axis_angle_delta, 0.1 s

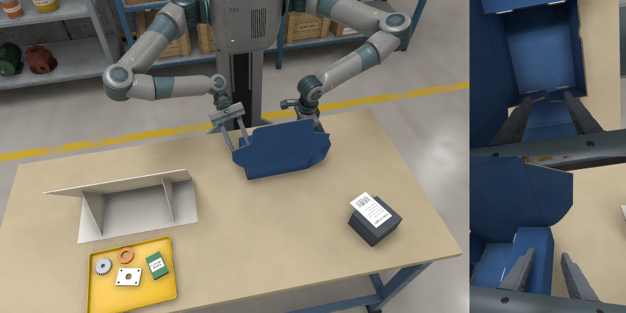R 557 -121 95, 67 22 -71, 1 -96 -29, 53. L 558 120 84, 0 0 -100, -100 -1 0, 64. Base. Camera 1367 -257 1068, -62 9 -78, 18 98 -4

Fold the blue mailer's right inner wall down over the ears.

right position: 0.0 2.5 -2.1; rotation: -1.00 0.05 0.08 6.0; gripper: 5.4
left position: -0.3 0.1 -1.3; rotation: -0.68 0.67 0.30 0.3; gripper: 6.6
base: 0.0 0.0 0.0
